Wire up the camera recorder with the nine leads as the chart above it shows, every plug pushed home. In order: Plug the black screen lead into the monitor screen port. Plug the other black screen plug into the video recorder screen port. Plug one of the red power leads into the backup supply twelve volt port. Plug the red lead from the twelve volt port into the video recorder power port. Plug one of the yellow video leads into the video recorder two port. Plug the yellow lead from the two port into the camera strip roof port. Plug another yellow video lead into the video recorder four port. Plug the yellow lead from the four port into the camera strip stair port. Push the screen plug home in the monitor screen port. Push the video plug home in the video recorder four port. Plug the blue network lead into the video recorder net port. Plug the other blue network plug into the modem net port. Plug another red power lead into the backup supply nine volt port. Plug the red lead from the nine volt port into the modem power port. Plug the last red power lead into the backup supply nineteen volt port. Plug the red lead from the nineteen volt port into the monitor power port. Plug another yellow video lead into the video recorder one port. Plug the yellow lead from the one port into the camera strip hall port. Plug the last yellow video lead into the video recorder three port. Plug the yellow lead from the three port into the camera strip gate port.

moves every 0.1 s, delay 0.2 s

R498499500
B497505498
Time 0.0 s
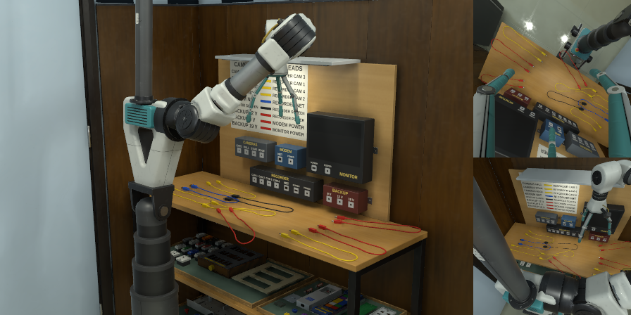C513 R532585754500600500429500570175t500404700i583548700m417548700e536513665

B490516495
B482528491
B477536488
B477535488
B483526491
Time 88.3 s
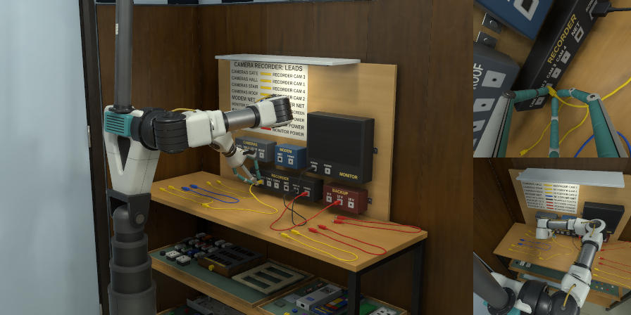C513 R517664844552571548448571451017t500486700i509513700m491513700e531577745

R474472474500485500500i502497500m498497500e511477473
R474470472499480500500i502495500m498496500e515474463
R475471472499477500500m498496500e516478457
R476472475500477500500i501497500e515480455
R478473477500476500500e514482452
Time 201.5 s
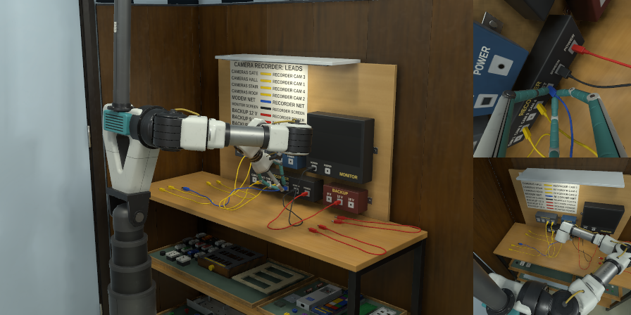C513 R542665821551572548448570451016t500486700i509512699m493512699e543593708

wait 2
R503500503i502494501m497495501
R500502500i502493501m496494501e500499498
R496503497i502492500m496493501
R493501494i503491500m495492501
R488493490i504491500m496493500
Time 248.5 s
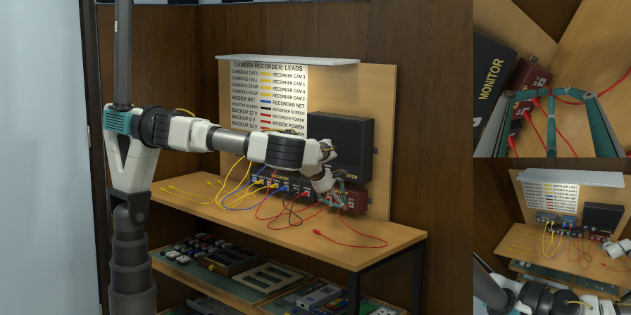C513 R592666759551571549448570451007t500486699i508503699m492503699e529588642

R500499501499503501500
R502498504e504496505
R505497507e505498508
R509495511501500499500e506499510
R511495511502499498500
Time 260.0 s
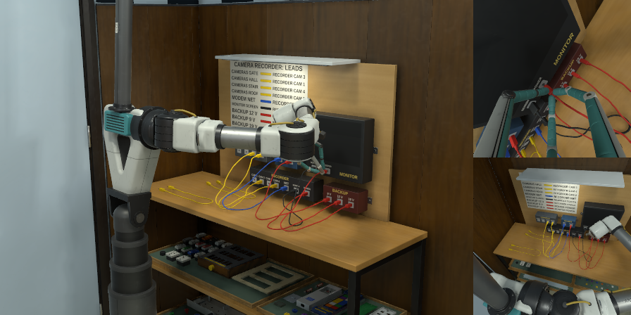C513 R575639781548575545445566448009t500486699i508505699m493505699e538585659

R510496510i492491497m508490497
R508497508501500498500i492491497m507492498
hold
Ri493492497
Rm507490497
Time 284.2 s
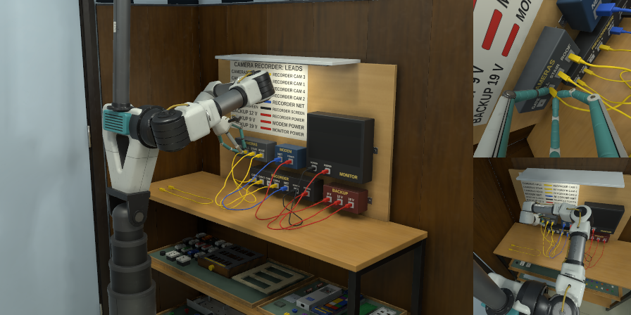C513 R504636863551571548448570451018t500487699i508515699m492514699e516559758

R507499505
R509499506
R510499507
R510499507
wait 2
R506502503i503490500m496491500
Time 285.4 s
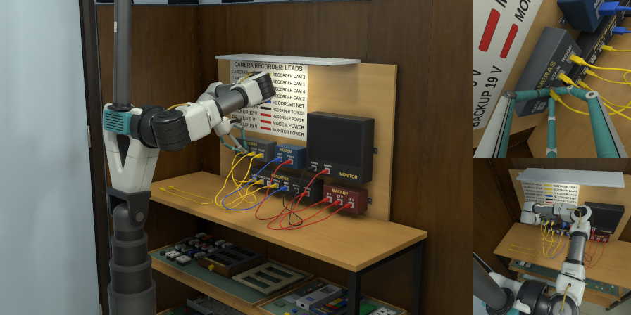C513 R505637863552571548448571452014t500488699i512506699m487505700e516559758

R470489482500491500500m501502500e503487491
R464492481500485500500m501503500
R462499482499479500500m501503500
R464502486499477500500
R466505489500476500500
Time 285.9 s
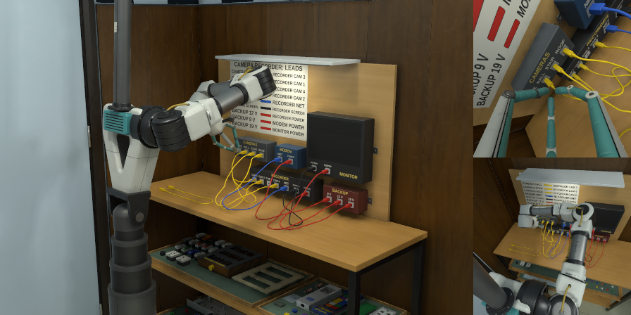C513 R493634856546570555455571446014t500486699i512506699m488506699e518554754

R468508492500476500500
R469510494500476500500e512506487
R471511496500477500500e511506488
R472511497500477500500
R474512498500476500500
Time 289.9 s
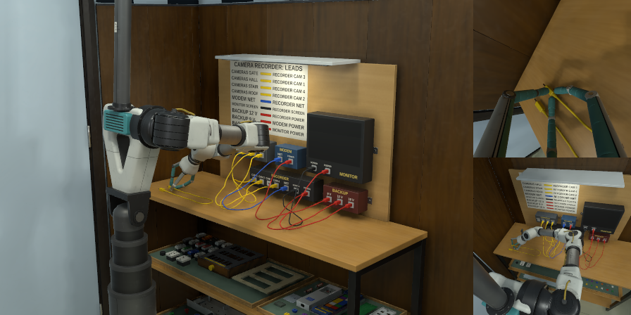C513 R429678870451571551549571449010t500486699i509504699m491505698e513603763

Ri492500498m508500498
hold
hold
Rm508499498
hold
hold
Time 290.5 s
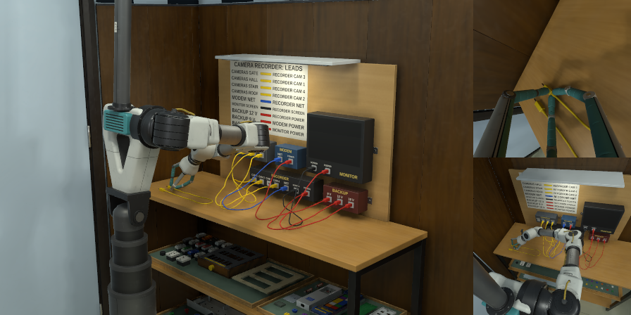C513 R429679870451571551550571449007t500486700i508503699m493503699e513603763

hold
R499492500
R499483500
R499473500
R500468498500501500500
R505463495500506500500e509461497
R510461490500511500500
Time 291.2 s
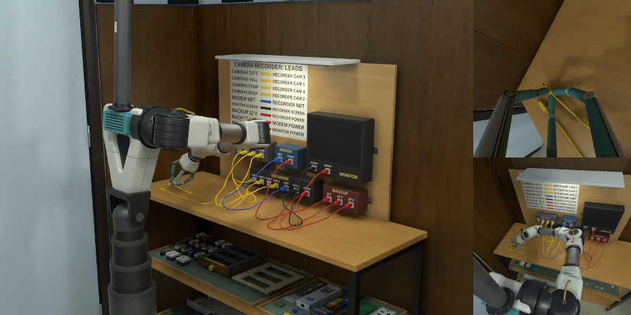C513 R429673870451571551549571449007t500486700i508503699m493503699e515598763

R518460484500516500500
R524463479500520500500
R527467476499522500500
R528472475499522500500
R528476475499523500500
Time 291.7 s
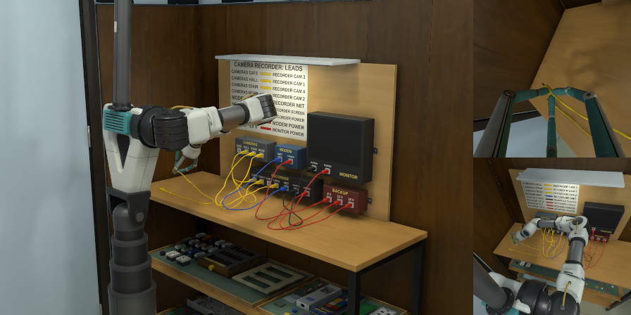C513 R436658866461570559540571442007t500486700i508503699m493503699e518574760

R528479476499523500500
R527480477499524500500
R527481477499524500500
R526483477500524500500
R525484477500523499500e505489487
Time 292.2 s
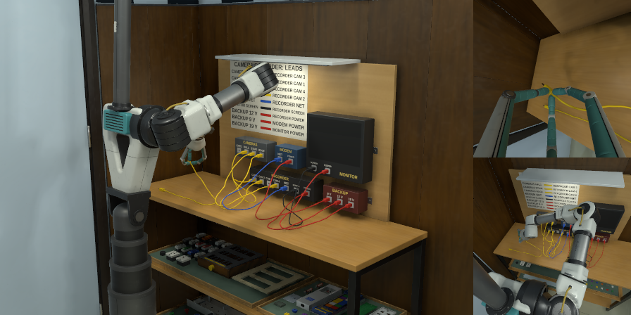C513 R451647856482570569517571432007t500486700i508503699m493503699e518551752

R525485476500523499500e501487490
R524486476500523499500e500488492
R524487475500523500500e499489493
R525488475499524500500
R526489474499524500500
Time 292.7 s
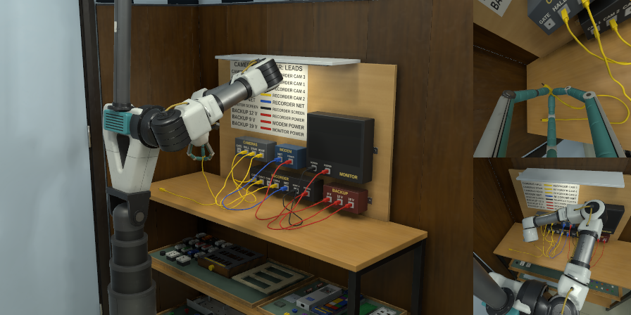C513 R466639844510570570490571430007t500486700i508503699m493503699e521546745

R526490473499523499500
R528490472500523499500e499490493
R530490471500523499500e500489491
R532491468500523500500e502489487
R535492466499523500500
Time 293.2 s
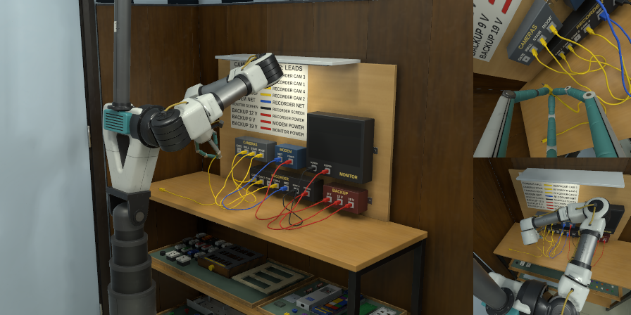C513 R480635832534571562466571438007t500486700i508503699m493503699e521541742

R539495462499520499500
R540501463499516499500
R540514474500510499500e518509475
R538527489e516517484
R532539505e514526497
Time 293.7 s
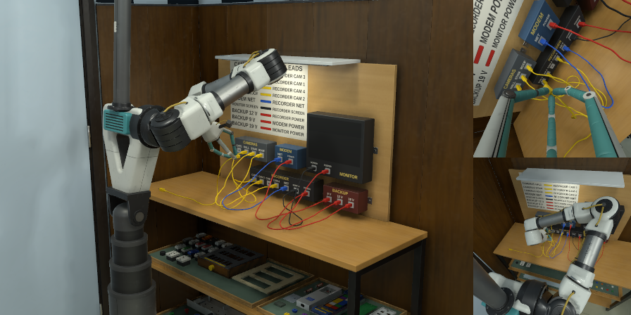C513 R498633815551571550449571451007t500486700i508503699m493503699e526541732

R528545516499501500500e511531507
R523546521e508533513
R520543522e506533514
R516538522e504528513
R512533521e502526513
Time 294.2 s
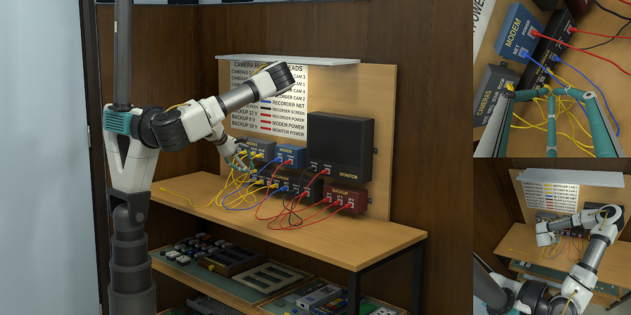C513 R513652819552571547447570452007t500486700i508503699m493503699e530553735

R509526521e500520513
R506519521
R505511519
R505505516
R506502511
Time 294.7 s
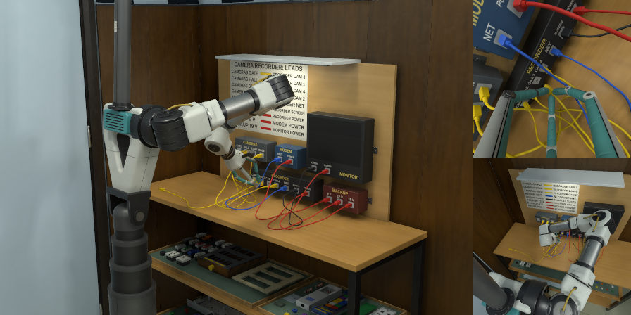C513 R518665829552571547448570452007t500486700i508503699m493503699e529562742

R504500507
R502499503
R500499502
hold
hold
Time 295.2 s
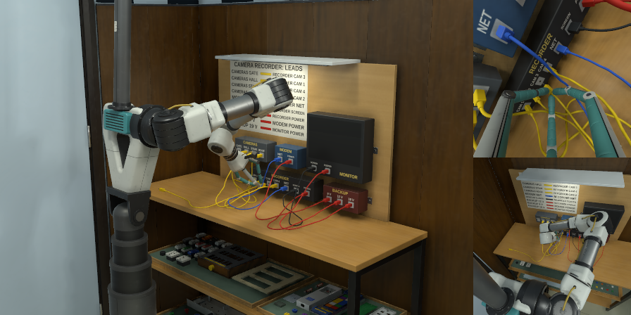C513 R520666832552571547448570452007t500486700i508503699m493503699e529563742

hold
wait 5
R501500501502498499500
R502500502502496498500
R505500504502497498500
R508499507
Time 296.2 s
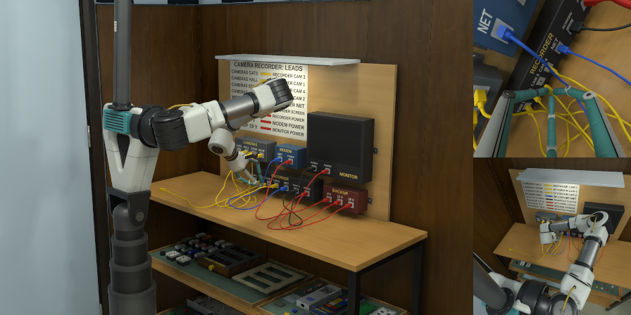C513 R520666833552570549449571452007t500486700i508503699m493503699e529563742

R511497511500500500500e501497499
R513495513499500501500
R514492514499500501500
R514490514
R512491512i492492497m508492497
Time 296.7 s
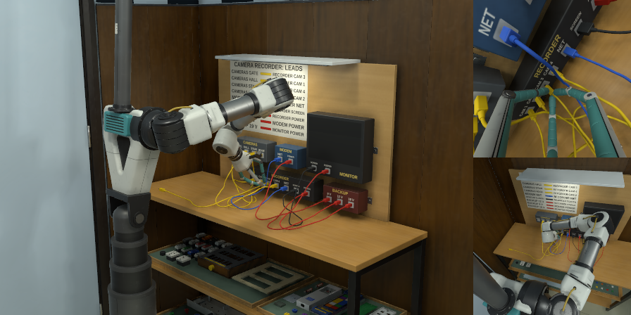C513 R525666837551571550449571451011t500486700i508508699m493508699e530563741

Ri493488497m508489497
Rm507488497
Ri493492498m508491497
hold
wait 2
R503499503i502495500m496496500
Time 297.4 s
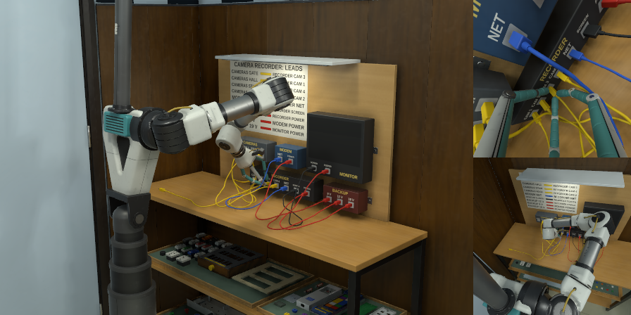C513 R526664838550571549449570450016t500486700i508513700m493512700e530562741

R500501500i503494499m495495500
R496502497i503493499m495494500
R492501493i503491499m497494499
R486496486i501494499
R482488481i500498500m500499500e501490494
R479479476i499502501m501502501e500484491
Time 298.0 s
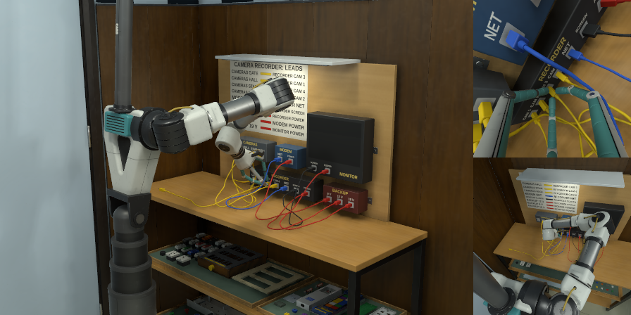C513 R525665838551570550449571451015t500486700i512506699m488506699e530563741

R476470472e500477486
R475461469m501501500e500473481
R474454468499499500500e498466477
R472450470499495500500
R470450474499489500500
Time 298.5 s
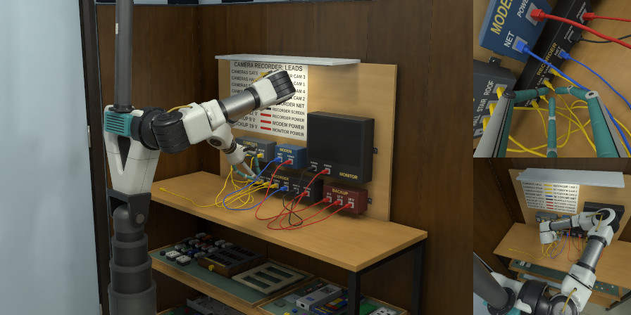C513 R516653825551570550450571452015t500486700i512507700m488507700e530552734

R465456484500484500500
R460465495500480500500e498479475
R457477507500478499500e497486488
R457486514499477499500e497492496
R459493518499477500500e500500500
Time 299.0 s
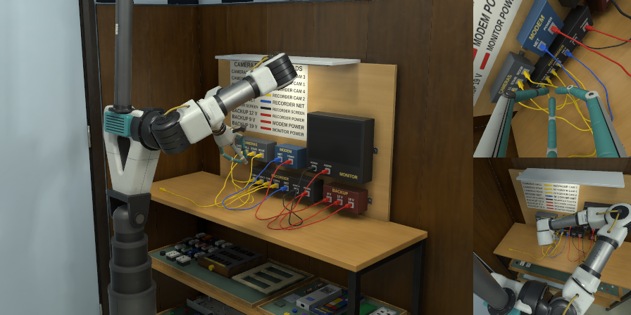C513 R500634818539570560461571442015t500486700i512507700m488507699e529540722

R462496519500477500500e501501500
R463499519500477500500e503504501
R464500519500477500500e503505502
R465501519500477500500e503506503
R466502518500477500500e502506504
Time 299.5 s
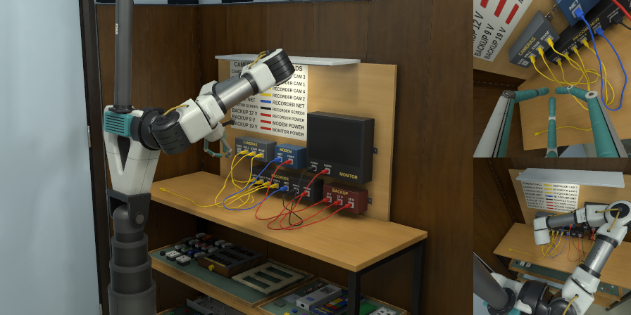C513 R482632826517570569484571431015t500486700i512507700m488507699e528540725

R465504518500476501500e501506506
R465505518500476501500e499505509
R465505518501477500500e497505513
R464506518501477500500e496506516
R463508517500477500500e495507519
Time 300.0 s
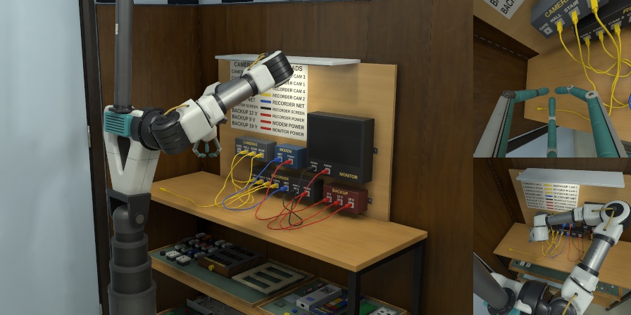C513 R465634835492571570509571430015t500486700i512507700m488507699e527541730

R463509519500477501500e495512522
R462512520500477501500
R460515521501477500500
R460523521501477500500
R460530521501477500500
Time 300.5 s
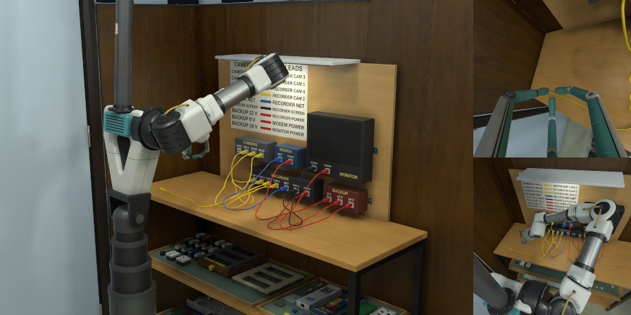C513 R447638843468571563533570437015t500486700i512507700m488507699e524548741

R465541518501481501500
R472549516501487501500
R479550512501493500500
R484545510
R488537508
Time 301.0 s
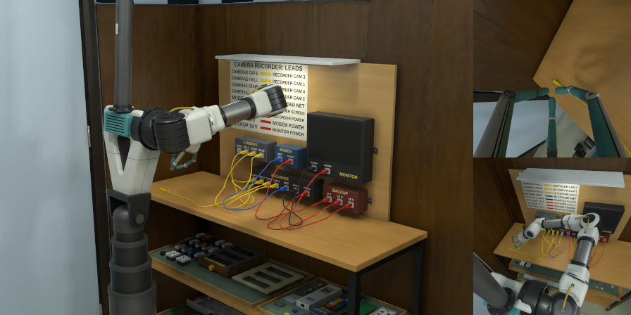C513 R431655850452571551548571448015t500486700i512507700m488507699e524576754

R491529506e492518511
R494520504e494512508
R496512503e497508504
R498506501e499506501
R498502501e500504500
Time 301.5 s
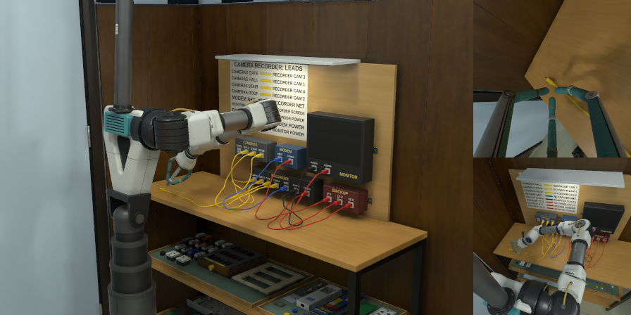C513 R427669853451571551549571450015t500486700i512507700m488507699e521583758

hold
R498500500
hold
hold
R493503507500499500500
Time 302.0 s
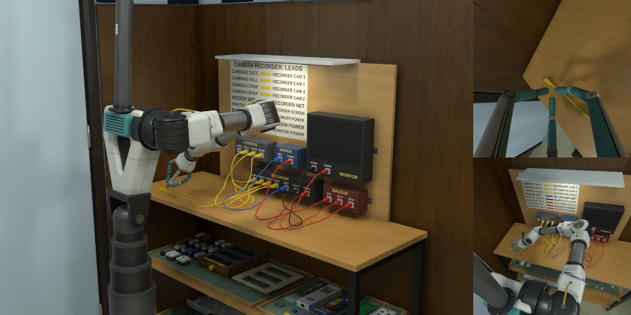C513 R427670854451571551549571450015t500486700i512507700m488507699e520584759

R487508515
R483514520499499500500
R484517520499499500500
R487517515
R491514510
R495508505501500500500
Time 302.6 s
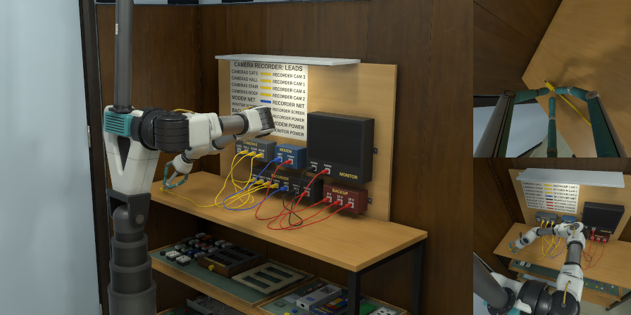C513 R422676860450571550550570450015t500486700i512507700m488507699e514593765

hold
Ri500502500
Rm499502501
hold
Ri488495497m512495497
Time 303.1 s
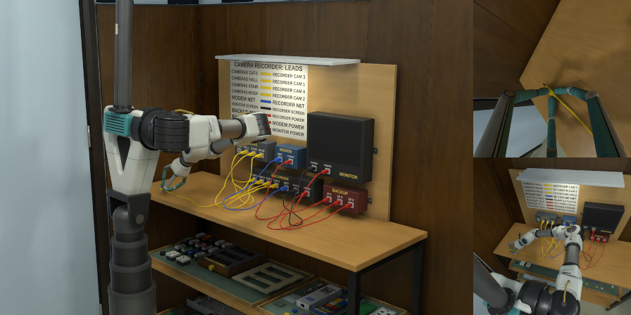C513 R420678862450570550550571450013t500486700i511505699m489505699e513595765

Ri487495496m513495496
Ri491496497m509497497
Ri492500498m508500498
hold
hold
Ri492499498
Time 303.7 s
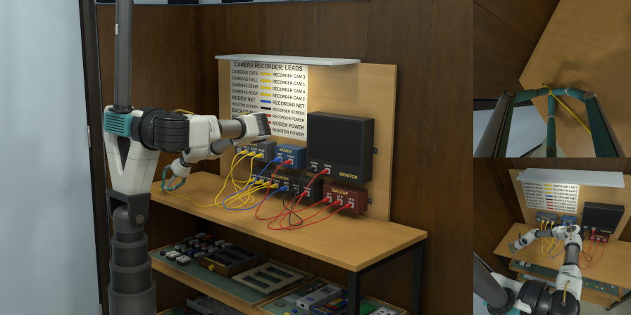C513 R420679862450571550550571450007t500486700i508503698m492503698e513595765

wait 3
R499490499
R499480498500501500500
R498466495500505500500
R497459490500510500500
R498459487500513499500
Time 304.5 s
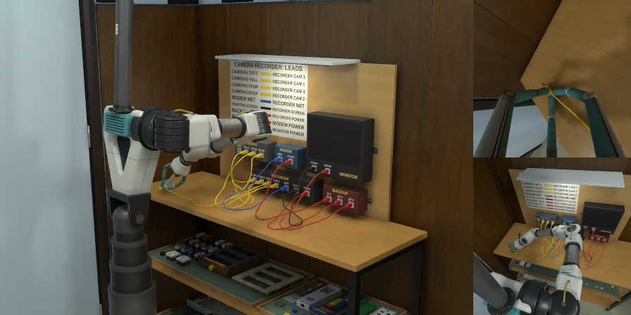C513 R421676862450570550550571450007t500486700i508503699m492503699e514592765

R499464483499515499500e478418503
R501467482498516500500e486442496
R504467481499519500500e501467488
R509466480499522500500e508482486
R513466481500524500500e509488487
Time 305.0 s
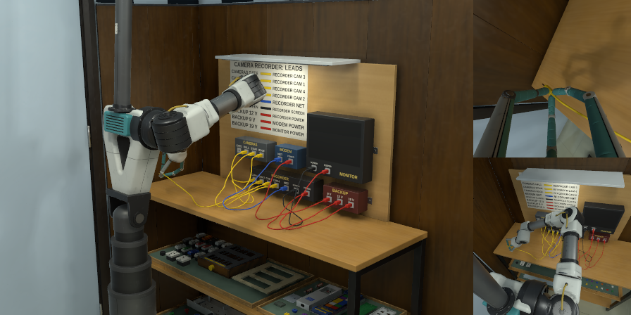C513 R422658856462571559538571441007t500486700i508503699m492503699e509558765

R517467482500524500500e506486488
R520472484500524500500e502486491
R524477487500524499500e500486493
R526481491500524499500e499487495
R528484494500524499500e496489498
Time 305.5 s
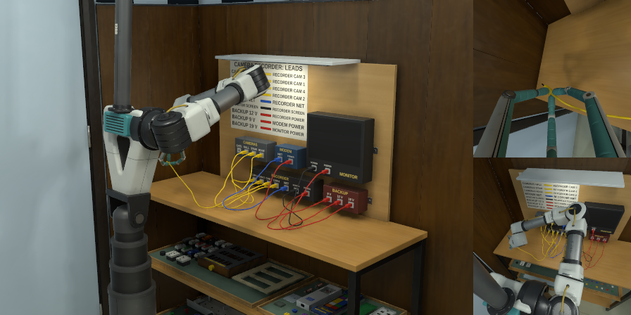C513 R431644849484571569515571431007t500486700i508503699m492503699e511552760

R529487497500524500500e496491499
R531490500500523500500e495492500
R532492503500523499500
R532493505500523499500
R533494508500524499500
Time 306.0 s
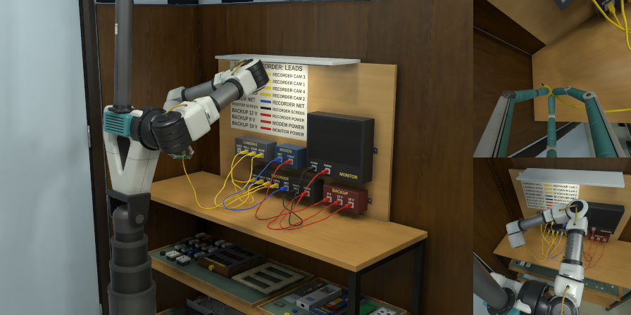C513 R446638847510571570489571430007t500486700i508503699m492503699e510548759

R534495510500524500500
R536497513500524500500
R538498515500523500500e491503509
R540499520500523499500
R543499522500522499500
